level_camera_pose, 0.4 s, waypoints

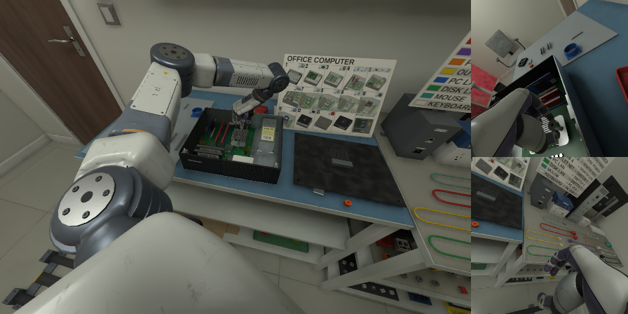R 454 321 -6, 0 100 0, 71 0 70, 37, tips 15 20 124, 24 73 125, 6 73 125, -10 40 66, -22 39 60. L 27 441 585, 0 100 0, 100 0 -2, 7, tips 15 -30 124, 16 -63 126, 7 -43 74, -10 -40 66, -22 -39 59. Base. Head 45 48. Camera 507, 0 74 67, 100 0 0
R613580248500600500571500570037t500500500i500500500m500500500r500500500l500500500 L507610396500600500600500498007t500500500i500500500m500500500r500500500l500500500 B500500500 E500500

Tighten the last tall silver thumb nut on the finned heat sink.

R613580248500600500570500571037r500500499 L507611396500600499600500498000t500493498i501509498m500500499r500500499 E499500
